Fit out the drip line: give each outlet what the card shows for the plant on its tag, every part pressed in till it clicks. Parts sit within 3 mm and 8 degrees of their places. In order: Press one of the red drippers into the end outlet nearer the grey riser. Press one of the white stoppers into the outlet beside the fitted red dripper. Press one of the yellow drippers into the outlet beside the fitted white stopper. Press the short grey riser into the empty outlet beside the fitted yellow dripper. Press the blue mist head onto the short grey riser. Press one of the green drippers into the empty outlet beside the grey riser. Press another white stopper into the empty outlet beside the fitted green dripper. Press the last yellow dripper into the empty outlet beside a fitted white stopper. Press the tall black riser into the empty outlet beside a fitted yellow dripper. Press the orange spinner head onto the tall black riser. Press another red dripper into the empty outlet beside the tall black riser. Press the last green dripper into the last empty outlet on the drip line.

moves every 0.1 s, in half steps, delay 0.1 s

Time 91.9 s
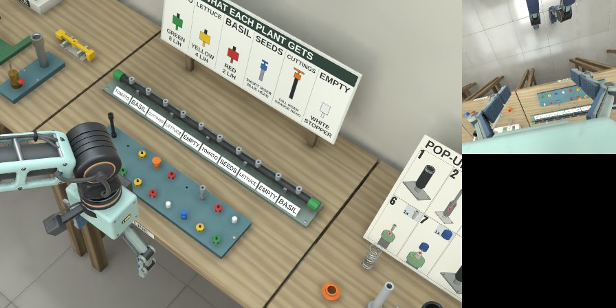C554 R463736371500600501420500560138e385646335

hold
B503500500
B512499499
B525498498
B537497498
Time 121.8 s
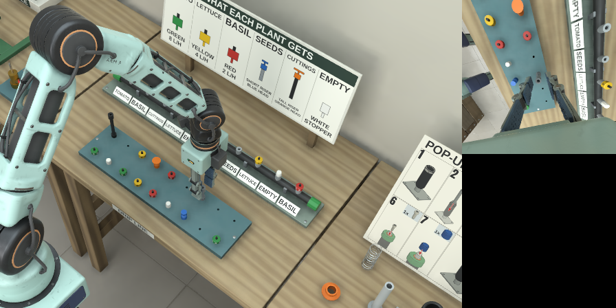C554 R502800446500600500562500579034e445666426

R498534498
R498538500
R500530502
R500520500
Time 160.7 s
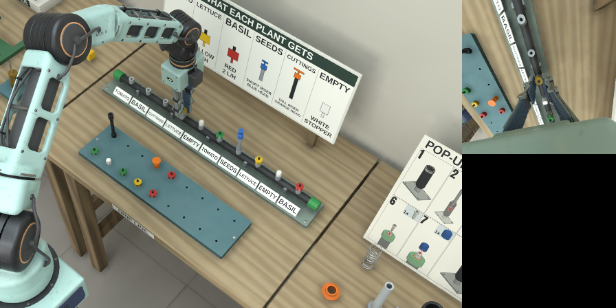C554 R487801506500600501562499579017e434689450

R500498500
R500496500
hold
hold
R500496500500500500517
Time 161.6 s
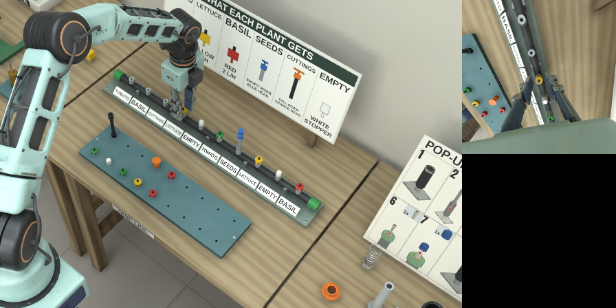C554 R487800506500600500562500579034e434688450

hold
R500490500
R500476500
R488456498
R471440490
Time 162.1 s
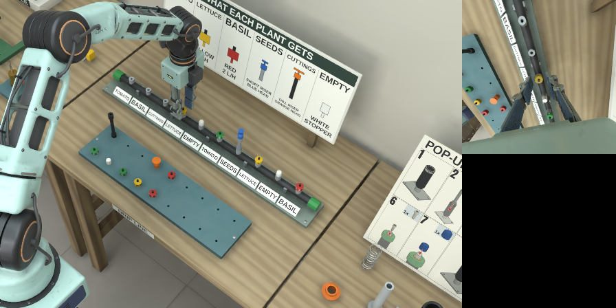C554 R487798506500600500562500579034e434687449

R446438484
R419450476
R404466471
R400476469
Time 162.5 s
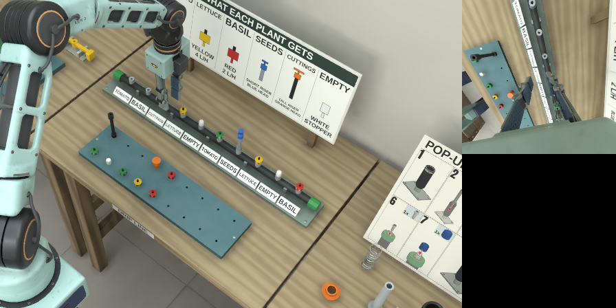C554 R476786503500600501562499579034e425676443

R399484466
R396494468e440466464
R406514472
R425544477
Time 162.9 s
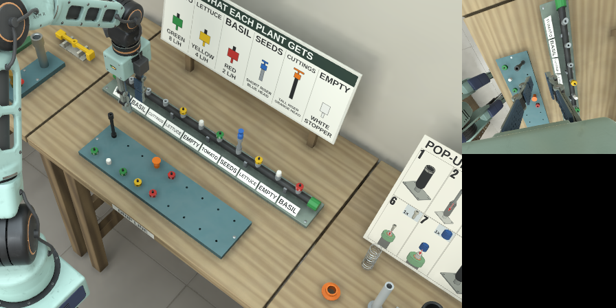C554 R454782495500600501562499579034e412665434

R452562485
R479568492
R496556497
R500538500
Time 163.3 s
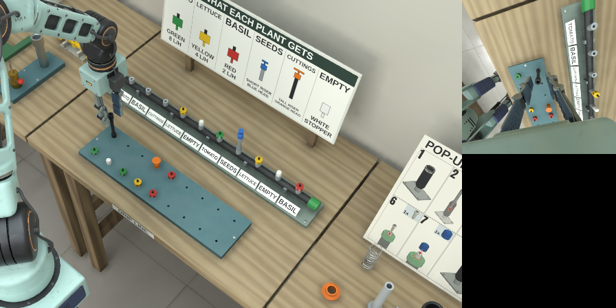C554 R442793492500600500562500579034e407667435

R500520500
R500512500
R500508500
R500506500
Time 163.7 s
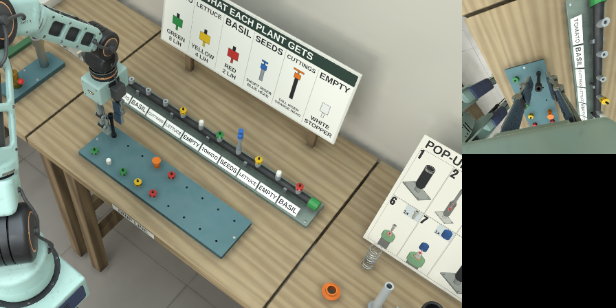C554 R442799492500600500562500579034e408670438

hold
hold
hold
R498518500
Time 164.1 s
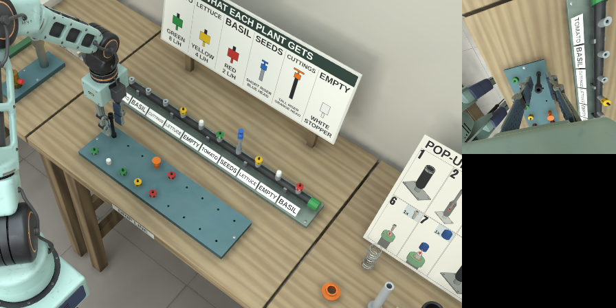C554 R442800492500600500562500579034e408670438

R498534500
R498536500
R500530500
R500520500
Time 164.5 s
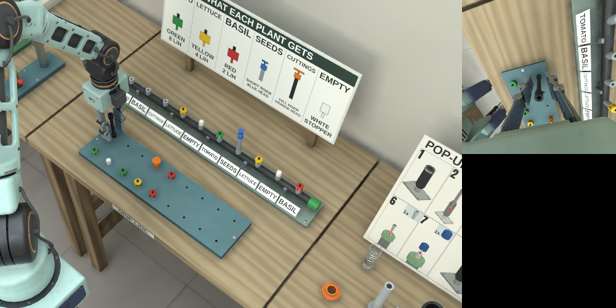C554 R442807492500600500562500579034e408673441

R500514500
hold
hold
hold
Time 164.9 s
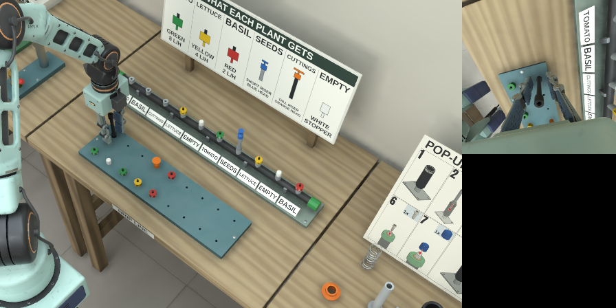C554 R442809492500600500562500579034e409675442

R500500500500500500466
hold
hold
hold
hold
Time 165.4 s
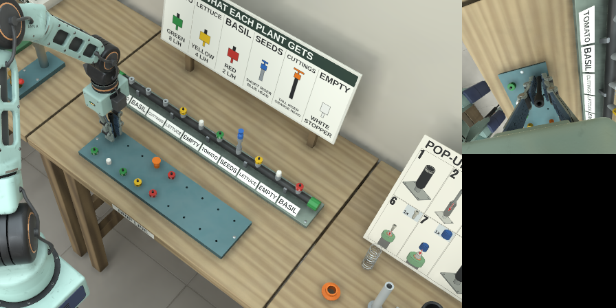C554 R442809492500600500562500579013e409675442

hold
hold
hold
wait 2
R500486500
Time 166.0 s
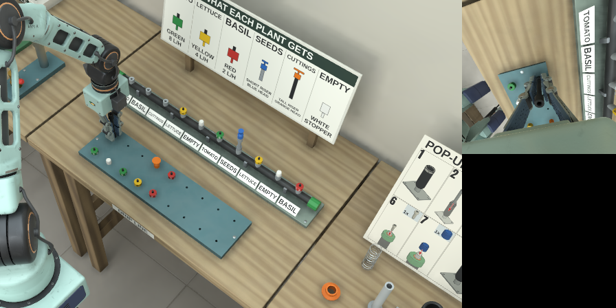C554 R442809492500600500562500579012e409675442

R504470503
R520454514
R537444528
R552446536
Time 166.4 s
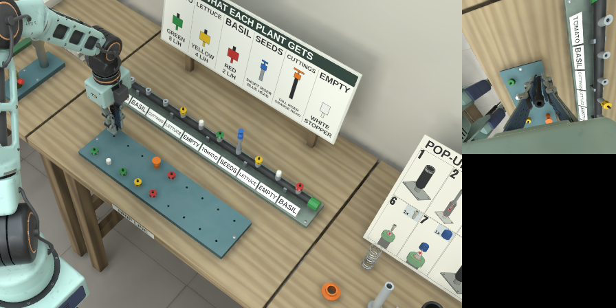C554 R445801494500600501562500579012e409672440

R557454542
R561464544
R563468545
R564472547500500500500
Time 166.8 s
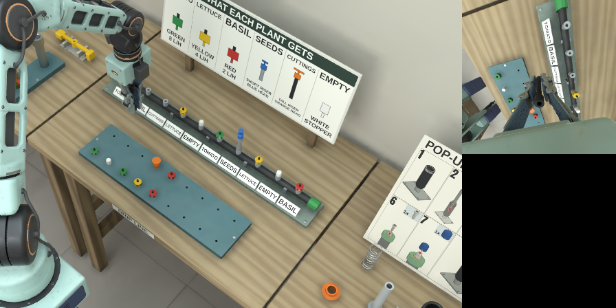C554 R457792503500600500562500579012e414674442

R564478547
R561488544
R554494539
R537500528
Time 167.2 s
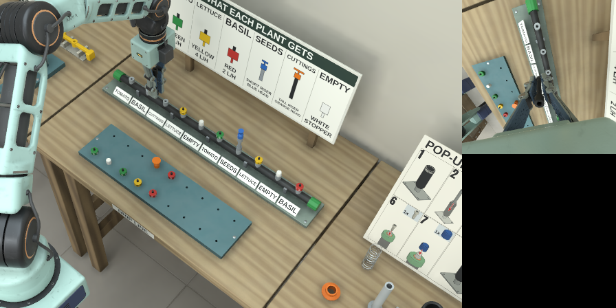C554 R471788512500600499562501579012e423681447

R521504516
R509506508
R502506502
R500506500
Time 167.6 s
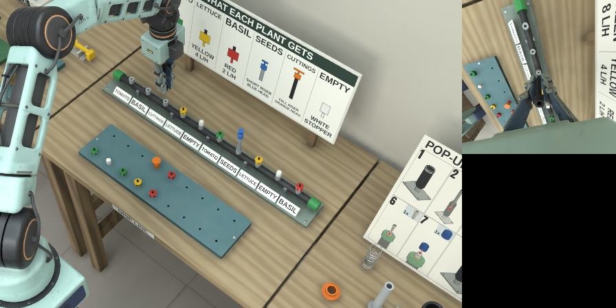C554 R475788516500600500562500579012e427686450

R500504500
hold
hold
hold
R498520500
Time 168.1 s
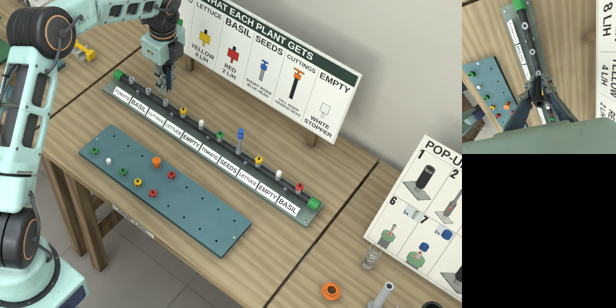C554 R475789516500600500562500579012e427686450

R498538498
R498542498
R500532500
R500530500
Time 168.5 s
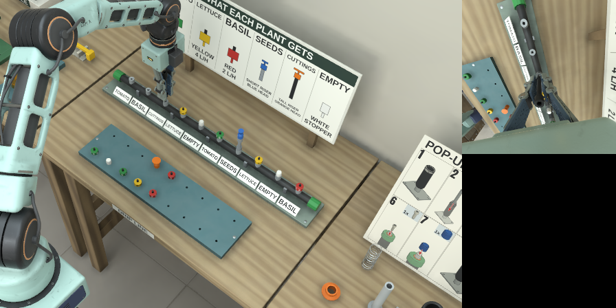C554 R475795515500600500562500579012e428689451

R500530500
R500530500
R500536500
R500538500
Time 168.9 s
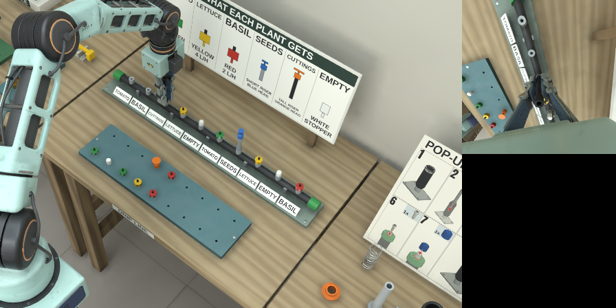C554 R475799515500600501562499579012e428691453

hold
hold
R500516500
R500500500
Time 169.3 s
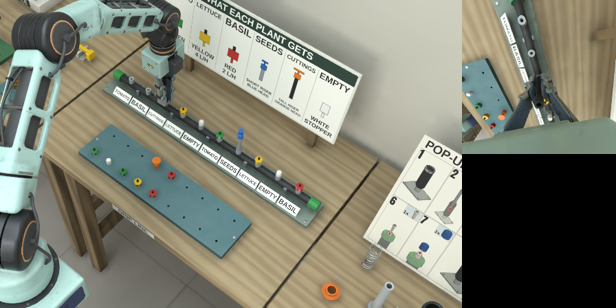C554 R475800515500600501562499579012e428691453

R500496500
hold
hold
hold
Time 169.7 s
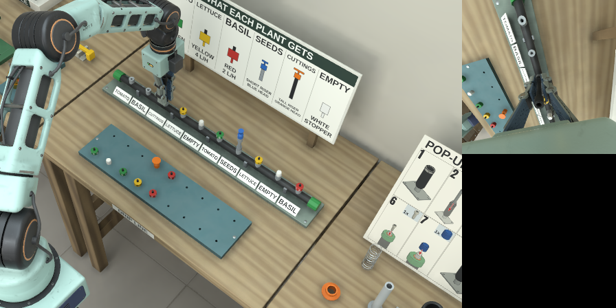C554 R475799515500600500562500579012e428691452

R500490500
R500484500
R500498500
R500514500500500500511
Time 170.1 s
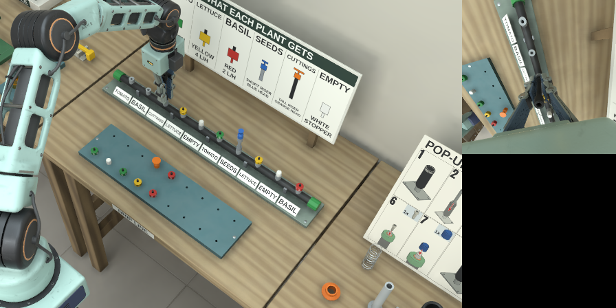C554 R475797515500600500562500579012e428690452

R500516500
hold
hold
R500496500
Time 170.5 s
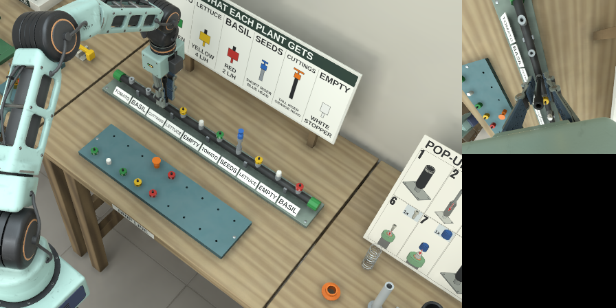C554 R475800515500600500562500579024e428691453

R500476500
R500450500
R500428500
R500416502e489470484
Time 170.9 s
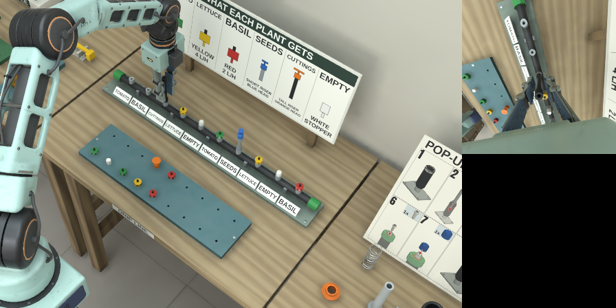C554 R475793515500600500562500579023e428688451

R500420500
R500432500
R502460500
hold
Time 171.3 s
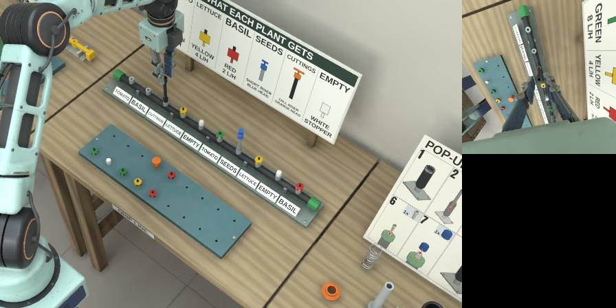C554 R475776515500600500562500579024e426682447

hold
R500502500500500500476
hold
hold
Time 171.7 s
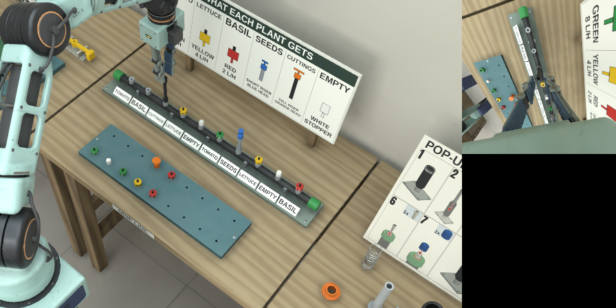C554 R475776515500600500562500579020e426681447

hold
hold
hold
R500502500
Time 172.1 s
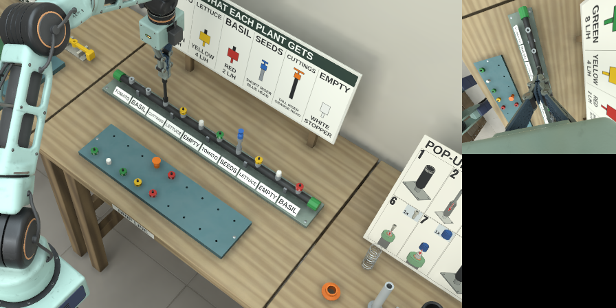C554 R475776515500600500562500579000e426681447

R500512500
R498522500
R500536500
R500550500
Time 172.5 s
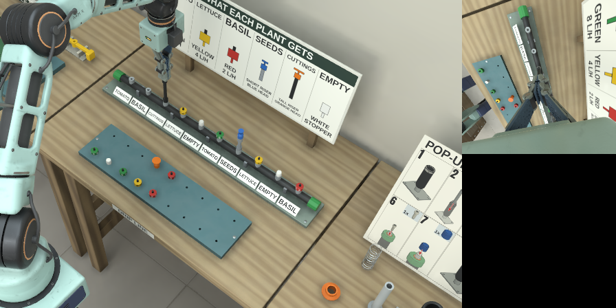C554 R475778516500600501562499579000e426682447

R500554498
R498554498
hold
hold
R498524500
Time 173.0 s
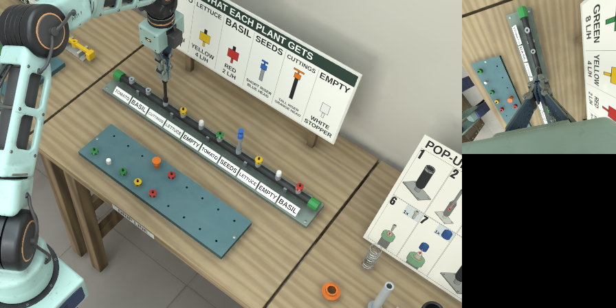C554 R475778515501600502562498579000e426682447

R500498500496500501518
R500492500
hold
hold
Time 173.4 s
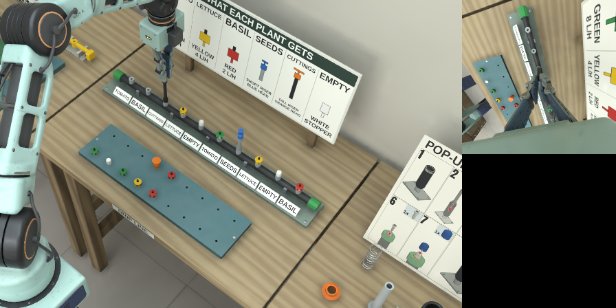C554 R475777515500600500561500579014e426681447

R500504502
R500524500
R500546500
R500560500
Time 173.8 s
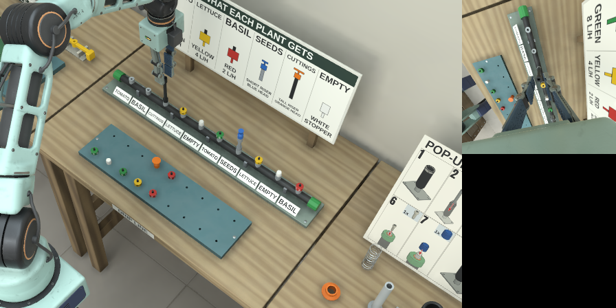C554 R475779515500600500561500579024e426682447

R500562500
R500560498
R500558500
R500548500
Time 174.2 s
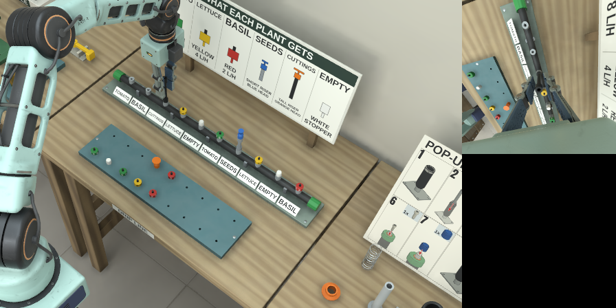C554 R475792515500600500561500579024e427687451

R500534500500500500500
hold
R500504500
R500500500500500500476
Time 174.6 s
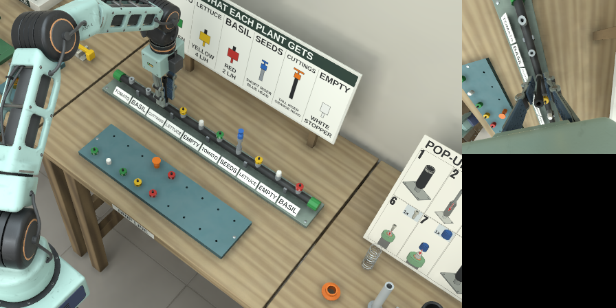C554 R475799515500600500562500579024e428690452

hold
hold
hold
hold
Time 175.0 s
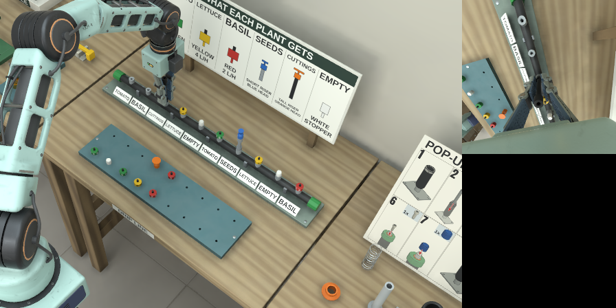C554 R475799515500600500562500579013e428691452

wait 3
R500498500
R500496500
hold
hold
R500494500500500500521
hold
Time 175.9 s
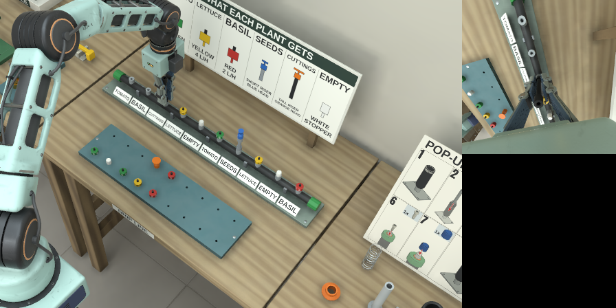C554 R475799515500600500562500579012e428690452

hold
hold
hold
hold
R500492500
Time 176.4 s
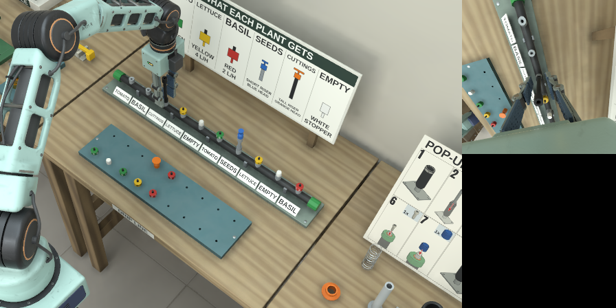C554 R475798516500600500562500579034e428690452

R500476500
R500452500
R500428500
R500410498
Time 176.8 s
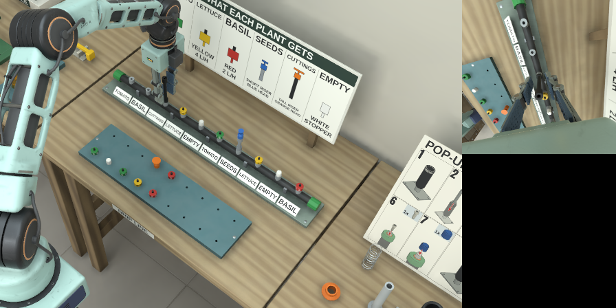C554 R475793515500600500561500579034e427688451

R499404494
R498430469
R497474432e477446461
R495510407e476446457
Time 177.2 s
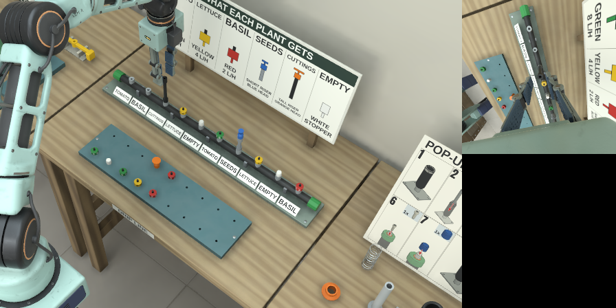C554 R475775513500600500562500579034e426678445

R492530405
R493540407
R495546409
R494548413
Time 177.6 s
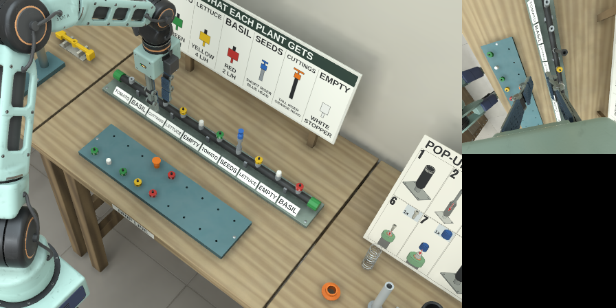C554 R473780492500600500562500579034e422668436

R494554415
R496554426
R497550440
R497540461
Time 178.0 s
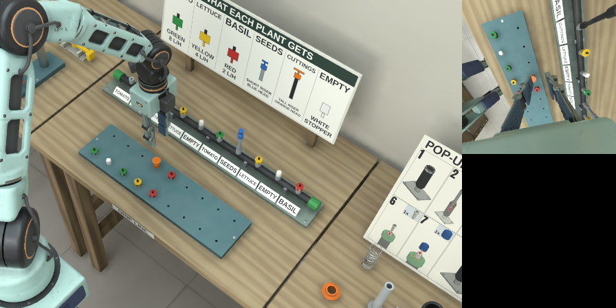C554 R472792475500600500562500579034e423664431

R498530479
R500520492
R500512498
R500506500
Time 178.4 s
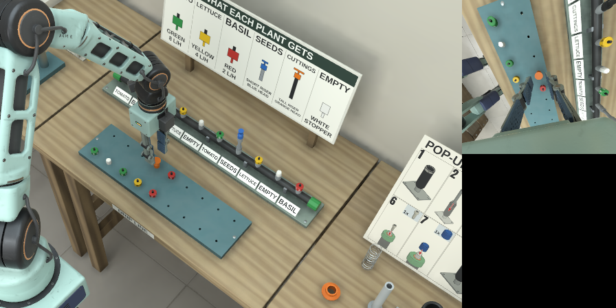C554 R472799469500600500562500579034e425665432

R500504500
hold
R500502500
hold
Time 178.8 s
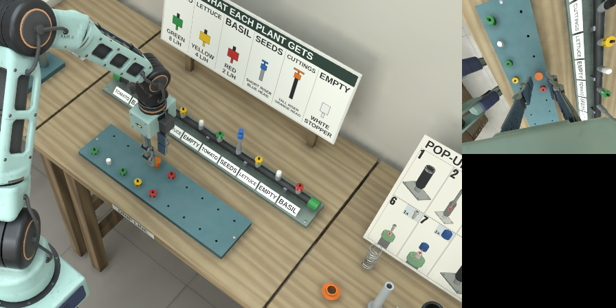C554 R472800469500600500562500579034e425665432

hold
hold
R498518500
R498534500
R500538500
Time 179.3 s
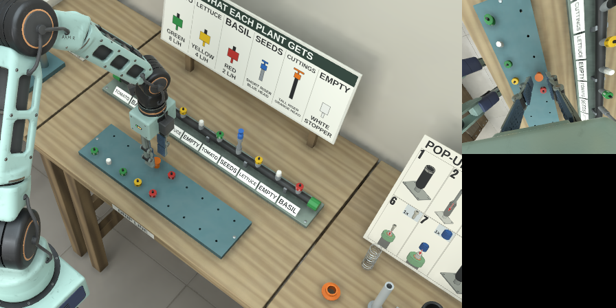C554 R472802469500600500562500579034e426666433

R500532500
R498522500
R500514500
hold
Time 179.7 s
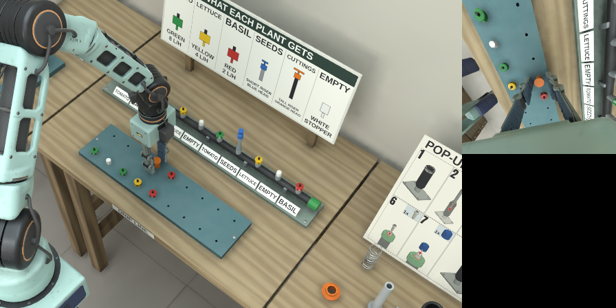C554 R472808469500600500562500579034e428670437

hold
R500500500
R500500500500500500466
hold
hold
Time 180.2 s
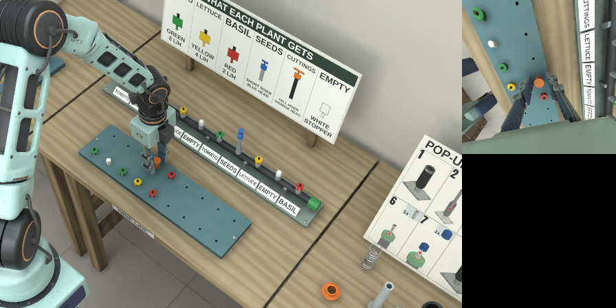C554 R472809469500600500562500579032e428670437

hold
hold
hold
hold
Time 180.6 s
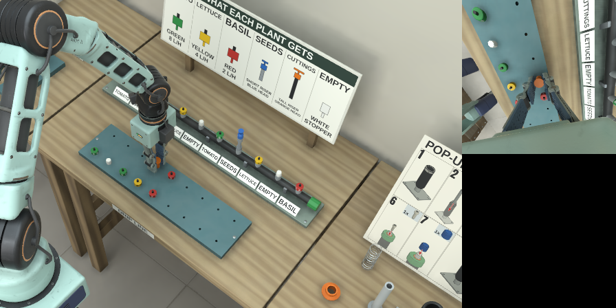C554 R472809469500600500562500579019e428670437

hold
R500486500
R500468502
R501446516
R503432535
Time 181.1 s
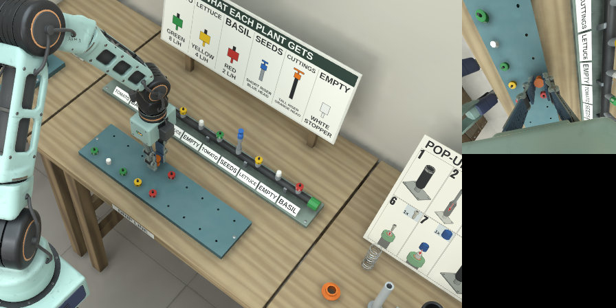C554 R472806469500600500562500579019e427668435

R503422549
R505420560
R505424568
R504428572
